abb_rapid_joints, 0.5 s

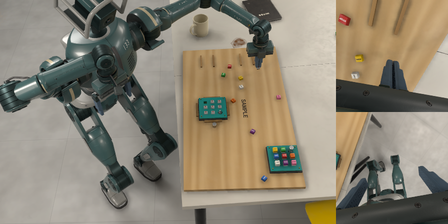R joints 141 41 -101 112 -46 98 -110, 322 -144 374, 0 0 -100, 0 -100 0, 110. L joints 89 91 -99 85 -89 80 -43, 356 592 73, 0 1 -100, 60 80 0, 3. Torso joints 311. Base. Camera 1239 -591 1450, -53 38 -76, 66 75 -8
T_ROB_R: MoveAbsJ [141.3,40.9,-101.1,111.6,-45.8,97.8,-110.0], vmax, fine, tool0;
T_ROB_R: g_MoveTo 110.0;
T_ROB_L: MoveAbsJ [89.1,90.9,-99.1,84.8,-89.4,80.1,-43.1], vmax, fine, tool0;
T_ROB_L: g_MoveTo 2.6;
Set_torso [311.0];
Set_base [0.0,0.0,0.0];

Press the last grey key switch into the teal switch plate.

T_ROB_R: MoveAbsJ [141.3,40.9,-101.1,111.6,-45.9,97.8,-110.0], vmax, fine, tool0;
T_ROB_L: MoveAbsJ [85.3,91.9,-96.0,114.4,-94.4,80.4,-16.7], vmax, fine, tool0;
T_ROB_L: g_MoveTo 0.2;
Set_base [0.0,-0.1,0.0];
